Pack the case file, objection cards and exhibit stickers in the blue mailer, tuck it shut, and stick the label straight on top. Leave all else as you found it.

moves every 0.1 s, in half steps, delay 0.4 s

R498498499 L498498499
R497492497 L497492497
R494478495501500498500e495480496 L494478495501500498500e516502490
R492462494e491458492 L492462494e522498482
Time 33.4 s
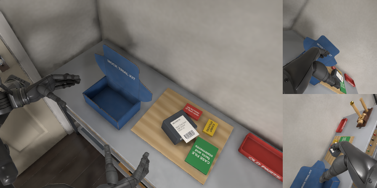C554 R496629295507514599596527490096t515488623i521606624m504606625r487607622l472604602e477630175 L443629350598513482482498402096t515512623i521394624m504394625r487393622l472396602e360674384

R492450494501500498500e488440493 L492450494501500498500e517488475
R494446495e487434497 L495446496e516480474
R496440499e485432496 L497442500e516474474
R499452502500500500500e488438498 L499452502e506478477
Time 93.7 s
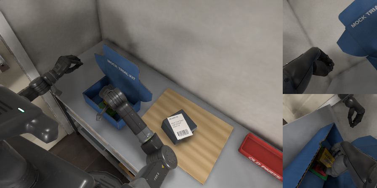C554 R471696384525592531423499564050t516515625i521580626m504580626r487573622l473575609e529681304 L426675426556550566468587462000t513457623i521449626m504449626r488449622l472447609e337684332

R500490497l500501500
R500476497
R501454498
R501434498
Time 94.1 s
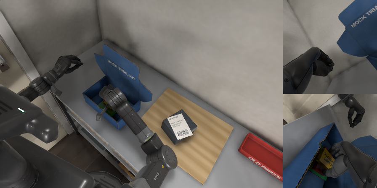C554 R471696384525592531423499564061t515509625i521585626m504585626r487585622l473587609e529680304 L426675426556550566468587462000t513457623i521449626m504449626r488449622l472447609e337684332

R497420495
R492418488
R488432483
R488450480
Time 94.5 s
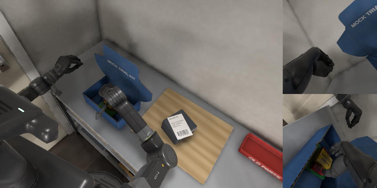C554 R471687384525592531423499564062t515508625i521585626m504585626r487585622l473587609e529677308 L427675426556550566468587462000t513458622i521449625m504449626r488449622l472447609e337684332

R491472485
hold
R500496497
hold
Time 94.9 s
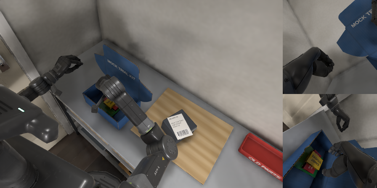C554 R469674382525592531423499564062t515508625i521585626m504585626r487585622l473587609e528670313 L426675426556550566468587462000t513458622i521449625m504449626r488449622l472447609e337684332

Lt501498500
B497502498
B488507491
B476513481
B465520472
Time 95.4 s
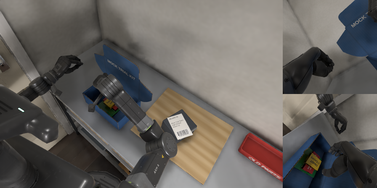C554 R468672381525592531423499564062t515508625i521585626m504585626r487585622l473587609e528669314 L427675426556550566468587462000t513458622i521449625m504449626r488449622l472447609e337684332

B457526465
B451529461
B449530459
B449531459
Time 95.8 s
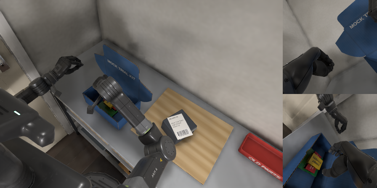C554 R466672373526592529427499568062t515508625i521585626m504585626r487585622l473587609e521669303 L427675421559550563466587464000t513457623i521449626m504449626r488449622l472447609e331684330

B454528462
B461523468
B471517476
B482511485
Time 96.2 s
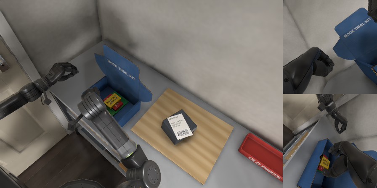C554 R457672357529592526435499576062t515508625i521585626m504585626r487585622l473587609e503669279 L423675409566550556462587468000t513457623i521449626m504449626r488449622l472447609e318684329

hold
hold
hold
hold
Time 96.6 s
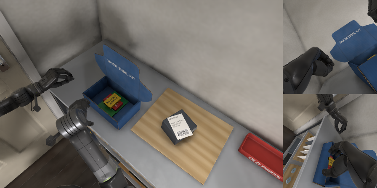C554 R449671344532592524442499581062t515508625i521585626m504585626r487585622l473587609e491670265 L420675399571550550460587471000t513457623i521449626m504449626r488449622l472447609e311684330

hold
hold
hold
hold
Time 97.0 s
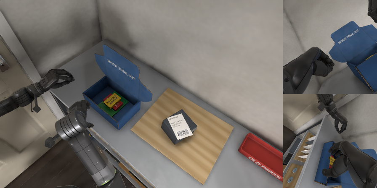C554 R451672345531592523442499581062t515508625i521585626m504585626r487585622l473587609e491670265 L422675399571550550459587471000t513457623i521449626m504449626r488449622l472447609e311684330

hold
hold
R507494498502504504500t500501500i500499500m500499500r500499500l500498500 L505490497499500502500
R513490500504510508500t500506500i500494500m500493500r500493500l500493500 L513482497499498502500
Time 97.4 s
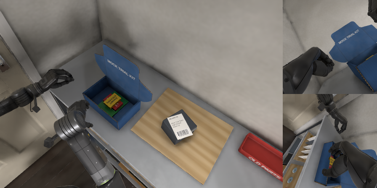C554 R450672345532592523442499581062t515508625i521585626m504585626r487585622l473587609e491669265 L421675399571550550459587471000t513457623i521449626m504449626r488449622l472447609e310684330

R524484502504516514500t500512500i500488500m500488500r500488500l500488500e514494489 L515478497497498503500
R533480504506520521500t500511500i500488500m500488500r500488500l500489500e525486485 L518478497497498503500
R539476506507524523500t500510500i500495500m500494500r500495500l500495500e524490481 L523468498496498505500
R539478506507526523500t500503500i500496500m500496500r500496500l500497500e520496482 L528464497495496506500
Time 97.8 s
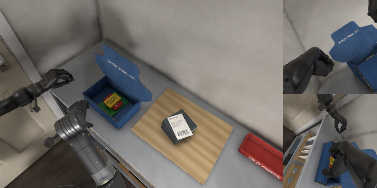C554 R451671345530592523444497583061t515509625i521584626m504585626r487585622l473586609e491670264 L422674399570551550459586471000t513457623i521449626m504449626r488449622l472447609e311683331

R539476506508528525500t500503500r500498500e514500483 L530458498495496506500
R540476504508528525500t500504499i500494499m500497499 L531458497494496508500
R539476503508526525500t500502500i500499500m500499500 L532454495494496508500
R539478503508526525500 L534454497494496508500
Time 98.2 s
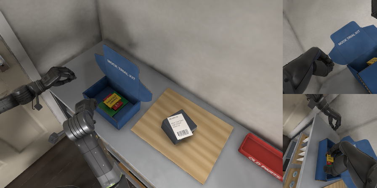C554 R458667347518595524461485591036t515522625i521573626m504572626r487573622l473574609e496668261 L427668399567554550457584467000t513457623i521449626m504449626r488449622l472447609e313678338

R540476504508526525500t500499500 L535454498495496506500
R540476504508526522500 L537454496495496506500
R540478504508526522500 L537456496492496506500
R540478504508528525500 L535454498494494508500
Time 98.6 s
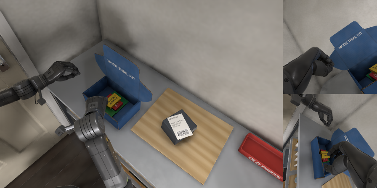C554 R466662348505596527484474595031t515524624i521570625m504570625r487571622l473573609e497670258 L434660399563561549453580462000t513457623i521449626m504449626r488449622l472447609e319671347

R539480503508526525500e506502489 L537456496494494508500
R542482503508526525500e509500489 L537454496494496508500
R544482503508526525500 L539454496494496508500
R543484504507526523500 L539458496494496508500
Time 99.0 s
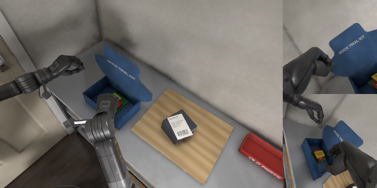C554 R473659350496595531505469595032t515523624i521570626m504570626r487571622l473573609e497671256 L440652399558565548451576457000t513457623i521449626m504449626r488449622l472447609e329667355

R542484506507528523500 L539458496495496506500
R543486504508528525500 L541460497495496506500
R543488504510526523500 L542460496492496506500
R546490504510526523500 L545462495492494506500
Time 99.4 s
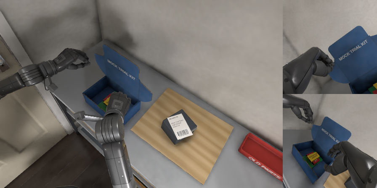C554 R482655351485591539529467590032t515523624i521570626m504570626r487571622l473573609e498672254 L448643399553571547448570451000t513457623i521449626m504449626r488449622l472447609e342663360

R546492504507526523500 L544464497494494508500
R546492507507528523500 L547464497494496508500
R546494507508528525500 L547466497495496506500
R547496505508526525500 L547468497495496506500e560460500
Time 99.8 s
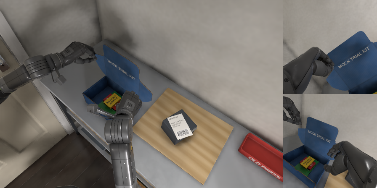C554 R491652353478585547551469580032t515523624i521570626m504570626r487571622l473573609e496674254 L457636399548576544447565446000t513457623i521449626m504449626r488449622l472447609e356657363

R549498506508526525500 L544468497494494508500
R549498506507528523500e503496500 L542468496495494506500
R549500506507528523500e512490494 L542472496495496506500
R550496505508526522500e508492499 L541472497495496506500
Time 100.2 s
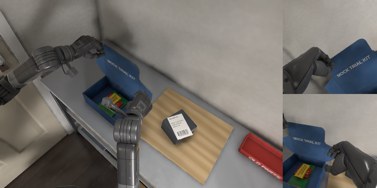C554 R501651355473578557571477566032t515523624i521570626m504570626r487571622l473573609e495675255 L467629399542580542445559441000t513457623i521449626m504449626r488449622l472447609e370650364

R546496507508526522500e498496509 L533476498496498505500
R542498506508524522500e494498511 L525484497497498503500
R529498506505518517500e498494506 L517486498497498503500
R519498502504512511500e504492501 L515486497499498502500
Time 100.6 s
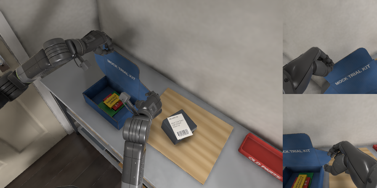C554 R513651358472568567587489548032t515523624i521570626m504570626r487571622l473573609e496674255 L477623398535585539444553436000t513457623i521449626m504449626r488449622l472447609e382641362

R508498499
R503498497502502501500
L498498499500500500500
hold
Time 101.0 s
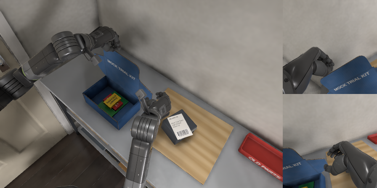C554 R520651360473562574594499535032t515523624i521570626m504570626r487571622l473573609e496673256 L482620398532587538444550434000t513457623i521449626m504449626r488449622l472447609e388636360

hold
hold
hold
R497496500
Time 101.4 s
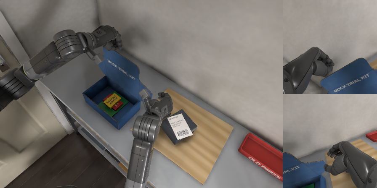C554 R521651359473561574594500534032t515523624i521570626m504570626r487571622l473573609e496673256 L482620398532587538444550434000t513457623i521449626m504449626r488449622l472447609e388636360

L497496497
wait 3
L498510499
L498522499
L500530500
L498528499500498500500
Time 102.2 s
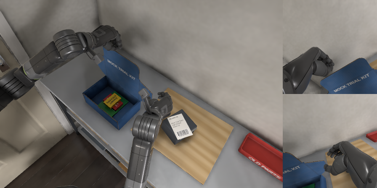C554 R521651360473561574594500534032t515523624i521570626m504570626r487571622l473573609e496673256 L482620398532587538444550434000t513457623i521449626m504449626r488449622l472447609e388636360

L491524492
L485514483
L481508479
L481512476
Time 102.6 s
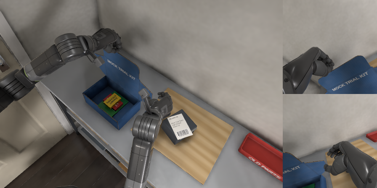C554 R521651360473561574594500534032t515523624i521570626m504570626r487571622l473573609e496673256 L482626398532587538444550434000t513457623i521449626m504449626r488449622l472447609e387640360

L476520473t501499500i500505499m500503500r500504500l500504500
L474528469
L474542469
L477556474m500503499
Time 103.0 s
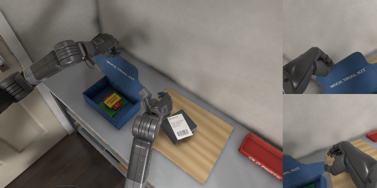C554 R521650359473561574594500534032t515523624i521570626m504570626r487571622l473573609e496673256 L479627395533586539444551434000t513457623i521449626m504449625r488449622l472447609e384643361

L484574482t502492498i499507498m501504499e470538502
L490582490t504478490i498514494m501507497
L495568496t504475488i497515493m501508496
L497556497t504481492i499512495m501507497
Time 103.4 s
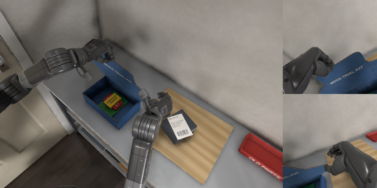C554 R520650359473561574594499534032t515523624i521570626m504570626r487571622l473573609e496673256 L473629388534585540445553435000t513458623i522451625m503450625r488453622l472451609e379648362

L497542497t506487496i503509497m501505498
L495524496t505494498i501505498m501504498
L490490490t505495499i501502499m501502499r500496500l500496500
L484460482t504496499i499500500
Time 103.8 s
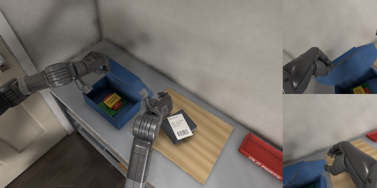C554 R521651360473561574594500534032t515523624i521570626m504570626r487571622l473573609e496673256 L472644386532586539444550434000t510456622i519452625m503450625r488453622l472451609e375656361

R498498499 L484450479t504494498i499501499
L485462483t503493498i499502499m500503498
L492478491t504492497i499504498m500503498
Lt503495498i500502499
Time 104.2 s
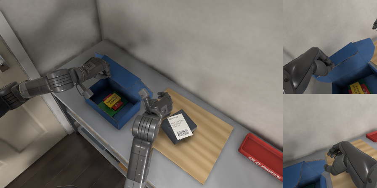C554 R521651360473561574594500534032t515523624i521570626m504570626r487571622l473573609e496673256 L470645384532587538444550434000t512457623i522453625m504450626r488451622l472449609e374656361

Lt504495499i500504499m501504499r500504500l500504500
L500498497
hold
hold
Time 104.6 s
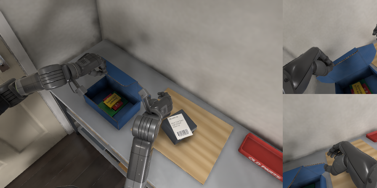C554 R521650360473561574594500534032t515523624i521570626m504570626r487571622l473573609e496673256 L468639382532587538444550434000t512457623i521452625m503449626r488449622l472447609e375653362

Li499505498m500504498
Lt503498499i499504498m500503498
L500500497
Lt502498499i500503499
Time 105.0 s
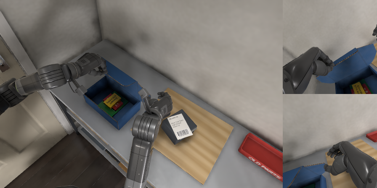C554 R521651360473561574594500534032t515523624i521570626m504570626r487571622l473573609e496673256 L468639382532587538444550434000t513457624i522452625m504450626r488453622l472451609e375653362

Lt502498499
hold
R498500499 L496496502497500497500t502500500i500500499m500500499r500498500l500498500
R496502502 L492490509494498495500t502508501i501491502m500492501r499489501l499493501
R496504505 L485482521488496490500t502517501i501483502m500486500r500484501l499482501
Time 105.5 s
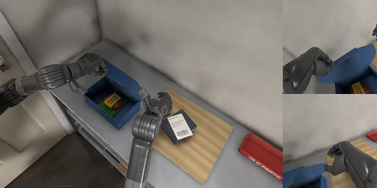C554 R521651360473561574594500534032t515523624i521570626m504570626r487571622l473573609e496673256 L468639382532587538444550434000t513458623i522452625m504450626r488453622l472451609e375653362

R495504506 L478474534481494485500t501519501i501479502m500485500r500482500l499480500
R495504506 L472470541475494483500t500513500i499483500m500487499r501489499l501484499e479492506
R495504503e504494498 L468468546474492481500i499492499r500491499e478490508
R495504503e511492493 L467468548475492480500
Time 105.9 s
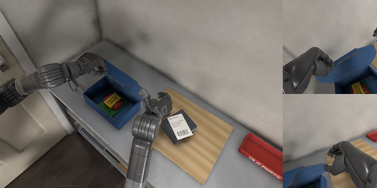C554 R520651360473561574594500534032t515523624i521570626m504570626r487571622l473573609e495673257 L467637384535587534447549430006t514465624i523444626m504443626r487444622l471444610e374653362

R497504503500502500500e512492494 L469472547474492479500t501500500i499501499
R496504505e506494499 L470480550472492480500m500499500
R496504505 L467490550472492480500
R495504506 L466502552472490480500
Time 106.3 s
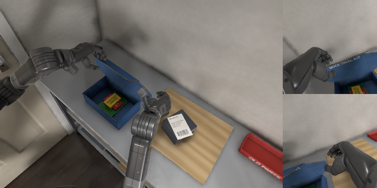C554 R519653362474561574594500534032t515523624i521570626m504570626r487571622l473573609e496673256 L461631393545587520457541420033t514477624i522429626m504430625r488430621l472428609e369652363

R495506506 L464516553472490480500
R495506506 L465530556474492479500
R495506506 L463546558474492479500
R495504506 L463560558474492481500
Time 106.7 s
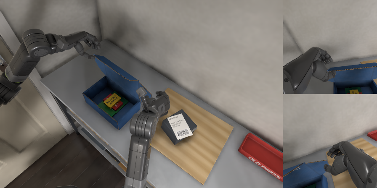C554 R519654363474562574594500533032t515523624i521570626m504570626r487571622l473573609e496672256 L455629404557582506468529410032t515477624i521430625m504429625r487429621l472428609e365653364

R496504505 L462570557474492481500
R496504505 L467572553475492483500
R496504505e506494499 L474570548480492484500
R497504503e511490496 L491558534484494487500
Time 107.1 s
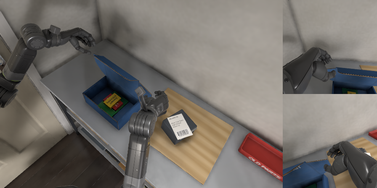C554 R518656365474562574594500533032t515523624i521570626m504570626r487571622l473573609e495673257 L448638416569572494476514404032t515477624i521430625m504429625r487429621l472428609e359660362

R500504503e511490496 L513544513
R497504503e504494501 L527526496498498499500
R497504503 L529522490
R497502500 L521514494
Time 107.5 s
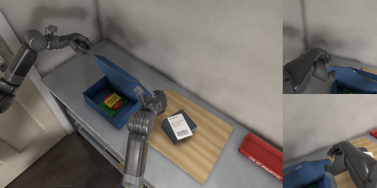C554 R517657367474562574594500533032t515523624i521570626m504570626r487571622l473573609e496672257 L443653426577562486482501402032t515477624i521430625m504429625r487429621l472428609e356667359

R497500500
L503498497
R500498497
L501496496
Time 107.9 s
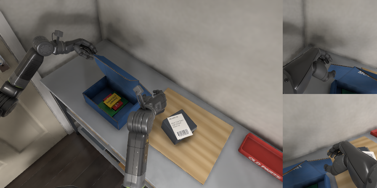C554 R517658368474562574594500533032t515523624i521570626m504570626r487571622l473573609e496671257 L448659426578561486483500401032t515477624i521430625m504429625r487429621l472428609e359669358

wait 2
R501498496 L501496496
R502498494
hold
L500496497
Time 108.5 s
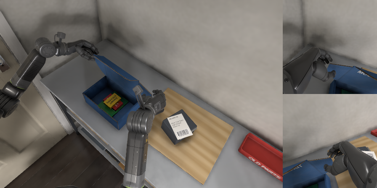C554 R516659368474562574594500533032t515523624i521570626m504570626r487571622l473573609e496671257 L448659426578561486483500401032t515477624i521430625m504429625r487429621l472428609e359669358

hold
Rt500503500i500496500m500497500r500497500l500497500 Lt500498500i500503500m500503500r500503500l500503500
Rt500505500i500494500m500494500r500495500l500495500 Lt500496500i500505500m500505500r500505500l500505500
Ri500494500r500495500l500495500 Li500505500l500505500
Rt500504500i500494500m500494500r500495500l500495500 L500496497t500496500i500505500m500505500r500505500l500505500
Rt500504500i500494500m500494500r500495500l500495500 Lt500497500i500505500m500505500r500505500l500506500
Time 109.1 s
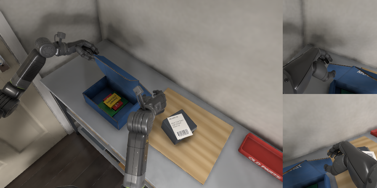C554 R517659368474562574594500533032t515523624i521570626m504570626r487571622l473573609e496672257 L448659426578561486483500401032t515477624i521430625m504429625r487429621l472428609e359669358

Rt500504500i500494500m500494500r500495500l500495500 Lt500497500i500506500m500505500r500505500l500506500
Rt500504500i500494499m500494499r500495500l500495500 Lt500497500i500506500m500505500r500505500l501506500
Rt500504500i500494499m500494499r500495500l500495500 Lt500496500i500506500m500505500r500505500l501506500
Rt500504500i500494500m500494500r500495500l500495500 Lt500496500i500506500m500505500r500505500l500506500
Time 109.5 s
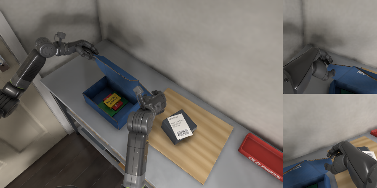C554 R517659368474562574594500533019t515529624i521563626m504563626r487565622l473567609e496672257 L448659426578561486483500401022t515473624i521436626m504435625r487435621l472434609e359669358

Rt499504500m499500500r500494500l500495500 Lt500496500i500506500m500505500r500505500l500506500
Rt499500500i500496500m500501500r500494500l500495500 Lt500496501i500506500m500506500r500505500
Rt500505499i500499499m500498499r500494500l500493500 Lt500496500m500501499r500505500
R501498498t501509497i499497498m501495498 Lt500499500m500502499r500505500l500502500
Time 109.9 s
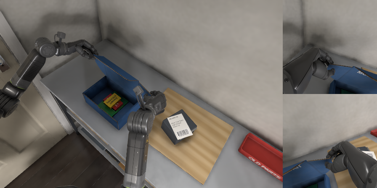C554 R517659368474562574594500533008t516533624i521555625m504556625r487558622l473560609e496671257 L448659426578561486483500401011t515469624i521443626m504441626r487442622l473442609e359669358

Rt502514495i499496497m500494498 Lt500494497i499504498m500503498r500506500l500504500
Lt501490496i499506497m501505498
Rt501512496i500495498m500494497r500497499l500499500 Lt501486495i499507497m501505498
R498498496
